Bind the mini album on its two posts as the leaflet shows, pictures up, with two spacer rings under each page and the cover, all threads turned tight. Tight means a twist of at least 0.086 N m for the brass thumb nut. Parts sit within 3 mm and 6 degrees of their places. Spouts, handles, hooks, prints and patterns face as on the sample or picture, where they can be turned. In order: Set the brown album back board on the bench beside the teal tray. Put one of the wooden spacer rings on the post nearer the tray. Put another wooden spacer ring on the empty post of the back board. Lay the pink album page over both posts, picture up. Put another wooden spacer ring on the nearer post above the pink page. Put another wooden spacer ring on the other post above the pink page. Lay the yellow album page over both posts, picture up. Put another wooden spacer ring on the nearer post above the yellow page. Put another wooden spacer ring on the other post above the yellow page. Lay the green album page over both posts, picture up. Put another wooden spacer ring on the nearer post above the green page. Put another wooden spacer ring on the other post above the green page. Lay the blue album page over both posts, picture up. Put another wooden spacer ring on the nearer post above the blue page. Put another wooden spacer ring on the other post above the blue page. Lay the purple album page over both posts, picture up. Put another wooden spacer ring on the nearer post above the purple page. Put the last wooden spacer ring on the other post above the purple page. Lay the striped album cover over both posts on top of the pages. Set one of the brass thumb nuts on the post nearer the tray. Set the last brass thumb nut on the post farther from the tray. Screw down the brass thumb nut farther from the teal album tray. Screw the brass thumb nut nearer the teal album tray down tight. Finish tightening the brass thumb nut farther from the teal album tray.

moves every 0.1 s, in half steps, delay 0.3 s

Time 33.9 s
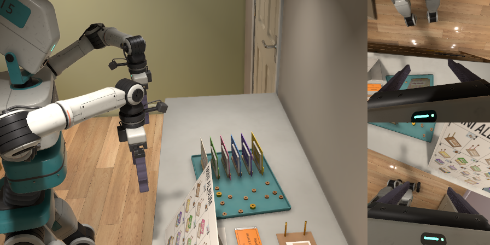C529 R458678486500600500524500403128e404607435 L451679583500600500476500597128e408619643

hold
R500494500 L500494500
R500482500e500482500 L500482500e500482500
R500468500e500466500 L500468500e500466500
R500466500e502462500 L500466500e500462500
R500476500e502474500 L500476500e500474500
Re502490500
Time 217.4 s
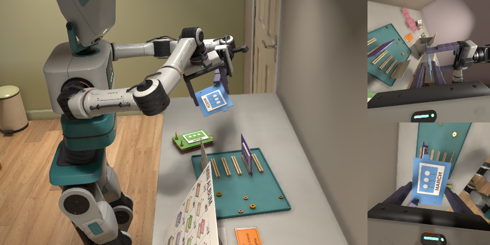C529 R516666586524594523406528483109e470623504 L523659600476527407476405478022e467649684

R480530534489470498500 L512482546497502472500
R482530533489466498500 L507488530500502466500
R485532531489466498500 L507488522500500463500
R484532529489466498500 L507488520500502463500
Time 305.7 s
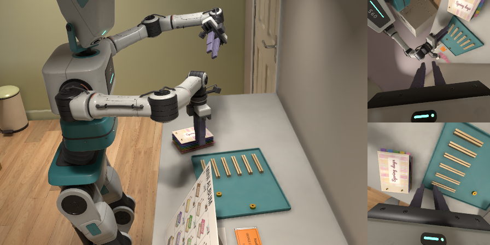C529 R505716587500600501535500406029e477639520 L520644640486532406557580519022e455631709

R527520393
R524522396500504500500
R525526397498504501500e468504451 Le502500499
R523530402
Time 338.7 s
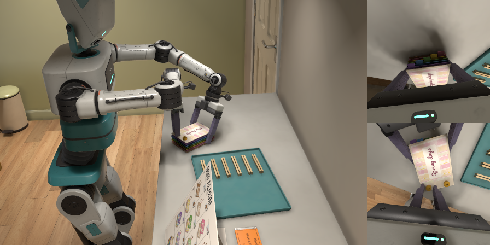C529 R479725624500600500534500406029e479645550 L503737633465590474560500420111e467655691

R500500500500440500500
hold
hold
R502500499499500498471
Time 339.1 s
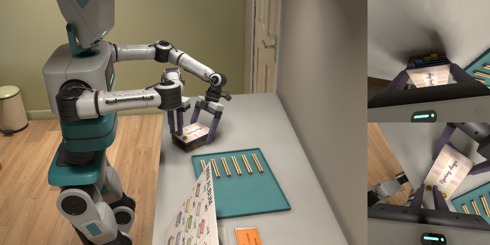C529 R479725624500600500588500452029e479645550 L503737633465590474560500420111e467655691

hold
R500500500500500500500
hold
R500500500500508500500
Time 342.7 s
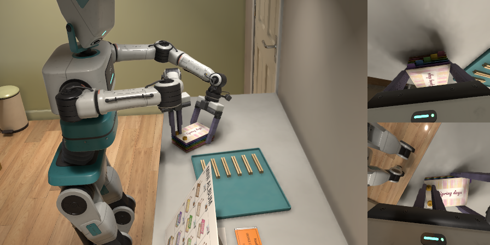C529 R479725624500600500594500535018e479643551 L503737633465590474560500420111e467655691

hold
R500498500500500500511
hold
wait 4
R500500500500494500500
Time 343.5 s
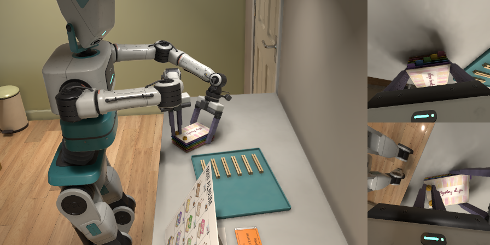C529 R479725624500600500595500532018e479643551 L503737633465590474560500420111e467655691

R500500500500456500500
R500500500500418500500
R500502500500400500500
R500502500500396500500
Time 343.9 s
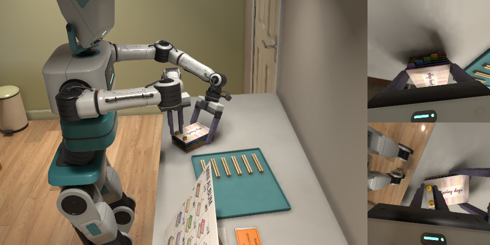C529 R479725624500600500594500533029e479643551 L503737633465590474560500420111e467655691

R500500500500396500500
R500500500500398500500
R500500500500398500500
R500500500500396500500
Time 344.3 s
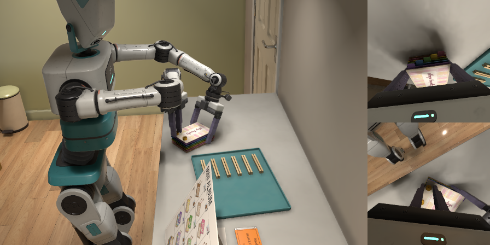C529 R479725624500600500551500586029e479644551 L503737633465590474560500420111e467655691

R500500500500396500500
R500500500500396500500
R500500500500398500500
R500500500500398500500
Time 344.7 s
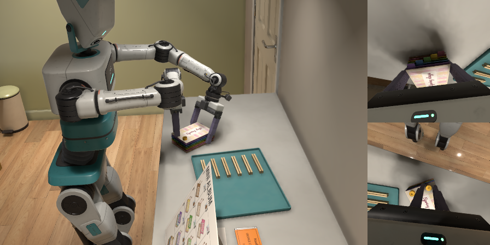C529 R479725624500600500475500597029e479644551 L503737633465590474560500420111e467655691

R500500500500396500500
R500500500500396500500
R500500500500396500500
R500500500500398500500
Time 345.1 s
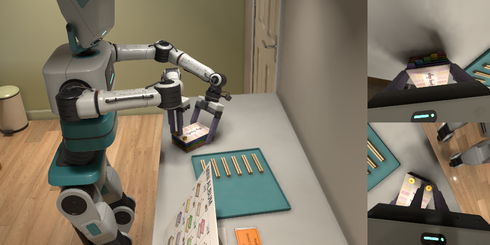C529 R479725624500600500414500551029e479644551 L503737633465590474560500420111e467655691

R500500500500398500500
R500500500498396501500
R500500500498396501500
R498500501500396500500
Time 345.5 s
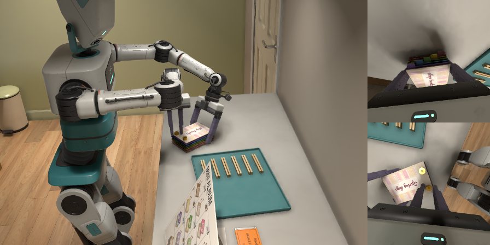C529 R479725624501600500403501475029e479644550 L503737633465590474560500420111e467655691

R500500500500398500500
R500500500500398500500
R500500500500396500500
R500500500500396500500
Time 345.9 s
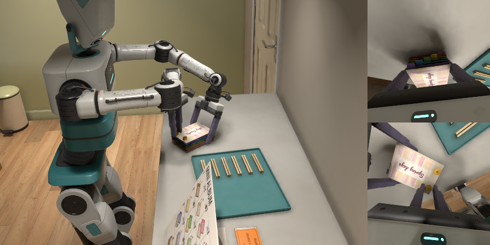C529 R479725624500600500449500414029e479644550 L503737633465590474560500420111e467655691

R500500500500398500500
R500500500500398500500
R500500500500396500500
R500500500500404500500
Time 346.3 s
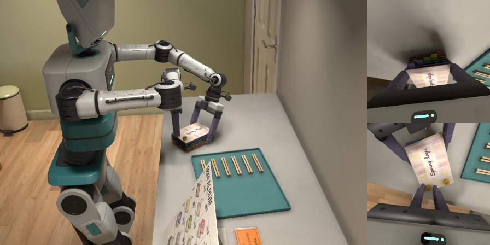C529 R479725624500600500525500403029e479645550 L503737633465590474560500420111e467655691

R500500500500440500500
hold
hold
R502500499499500498471
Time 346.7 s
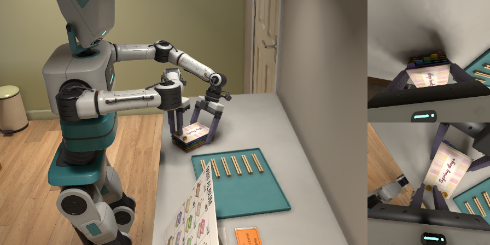C529 R479725624500600500585500447029e479645550 L503737633465590474560500420111e467655691

hold
hold
hold
R500500500500508500500
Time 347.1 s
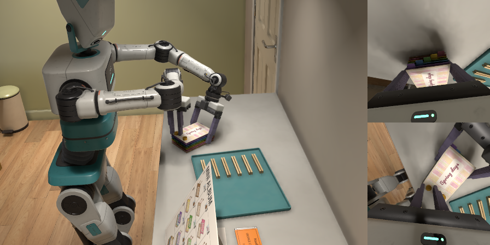C529 R479725624500600500589500455029e479645550 L503737633465590474560500420111e467655691

R500500500500544500500
R500500500500582500500
R500500500500600500500
R500500500500602500500
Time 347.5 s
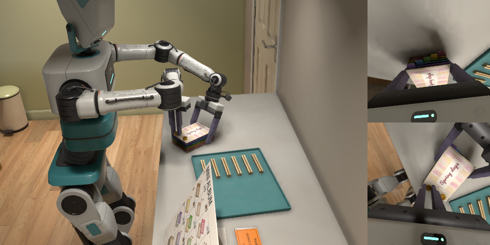C529 R479725624500600500588500453018e479645550 L503737633465590474560500420111e467655691

R500500500500604500500e500494500
R500500500500604500500
R500500500500604500500
R500500500500602500500
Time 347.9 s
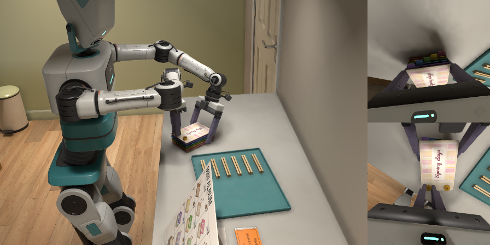C529 R479725624500600500539500408018e479645550 L503737633465590474560500420111e467655691

R500500500500602500500
R500498500500604500500
R500498500502604499500
R500500500502604499500
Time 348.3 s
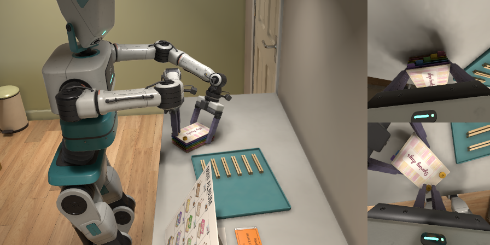C529 R479725624500600500462500408018e479644551 L503737633465590474560500420111e467655690

R501500502500604500500
R501498502500604500500
R500498500500602500500
R500500500500602500500
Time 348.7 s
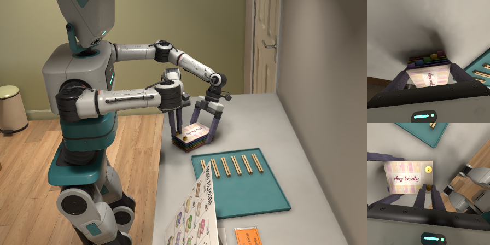C529 R479725624500600500408500462018e479644550 L503737633465590474560500420111e467655691

R500500500500604500500
R500498500500604500500e501490502
R500498500500604500500
R500500500500604500500
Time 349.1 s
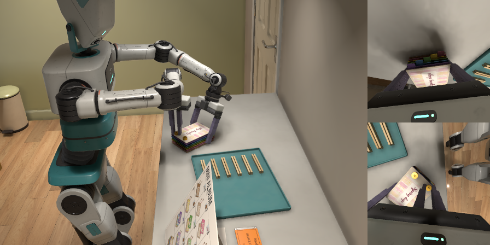C529 R479725624500600500408500538017e479645550 L503737633465590474560500420111e467655691

R500500500499602498500
R500500500500602500500
R500498500500604500500
R502498499500604500500
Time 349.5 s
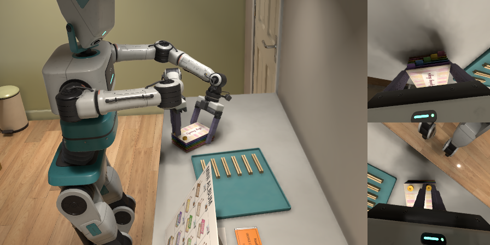C529 R479725624500600500462500592017e479644550 L503737633465590474560500420111e467655691

R500498500500604500500
R500500500500604500500
R500500500499604498500
R500500500499596498500
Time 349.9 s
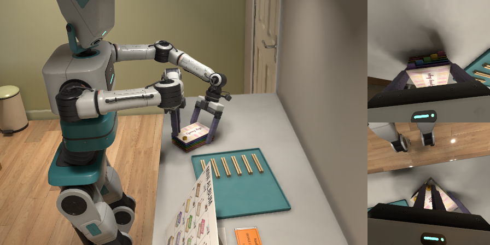C529 R479725624500600500538500592017e479644550 L503737633465590474560500420111e467655691

R500498500500560500500
hold
hold
hold
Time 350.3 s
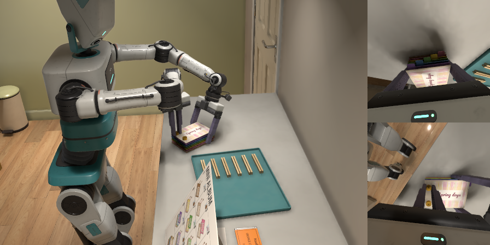C529 R479726624500600500592500540017e479644551 L503737633465590474560500420111e467655691

R500498500500500500511
hold
hold
R500500500
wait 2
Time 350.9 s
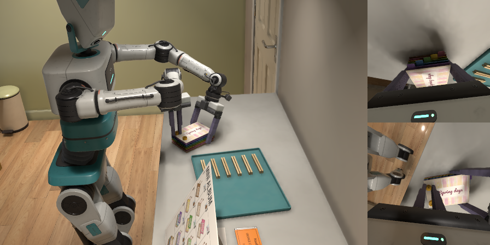C529 R479725624500600500595500532017e479644551 L503737633465590474560500420111e467655691

R500500500500476500500
R500500500500434500500
R500500500500406500500
R500500500500398500500
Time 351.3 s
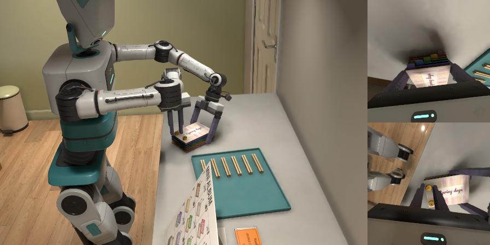C529 R479725624500600500594500534028e479644551 L503737633465590474560500420111e467655691

R500500500500398500500
R500500500500398500500
R500500500500396500500
R500500500500396500500
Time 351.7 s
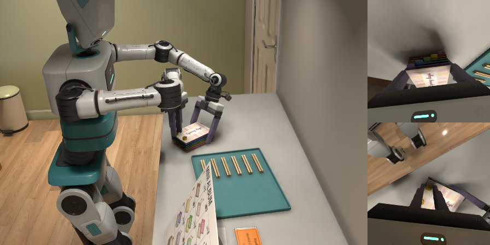C529 R479725624500600500551500586028e479644551 L503737633465590474560500420111e467655691

R500500500500396500500
R498500501500398500500
R498500501500398500500
R500500500501396502500
